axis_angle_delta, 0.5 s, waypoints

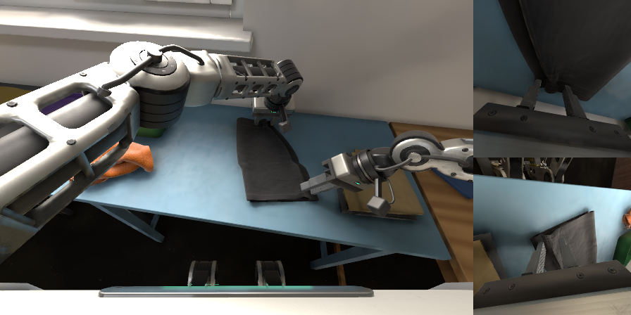R 316 -188 812, 6 56 -83, -3 83 56, 28. L 564 -95 809, 35 7 -93, -4 100 6, 44. Base. Head 0 54. Camera 113 0 1229, 58 0 -81, 0 -100 0

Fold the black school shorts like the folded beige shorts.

right position: 0.1 -0.8 0.7; rotation: -0.97 -0.07 0.24 0.3; gripper: 4.5
left position: -0.1 -0.4 0.7; rotation: -0.95 -0.32 -0.01 1.6; gripper: 4.7
base: 0.0 0.0 0.0
